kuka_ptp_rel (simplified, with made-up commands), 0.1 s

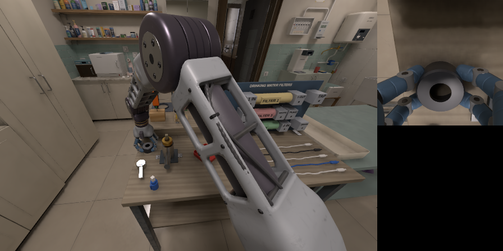R joints -33 42 86 0 52 123, 834 351 18, 0 0 -100, 0 -100 0, 36, tips 19 -25 145, 18 27 146, -18 26 145, -18 -25 145. Torso joints 343. Camera 322 181 493, 82 -8 -56, -10 -100 0

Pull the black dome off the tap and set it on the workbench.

PTP_REL {A1 -0.02, A2 0.01, A3 -0.04, A4 -0.03, A5 0.04, A6 -0.47}
GRIP(21.7)
SET_thumb({thumb_x 1.0, thumb_y -17.0, thumb_z 8.0})
SET_index({index_x 0.0, index_y 25.9, index_z 15.9})
SET_middle({middle_x 0.0, middle_y 25.0, middle_z 16.0})
SET_ring({ring_x 0.0, ring_y -24.0, ring_z 15.0})
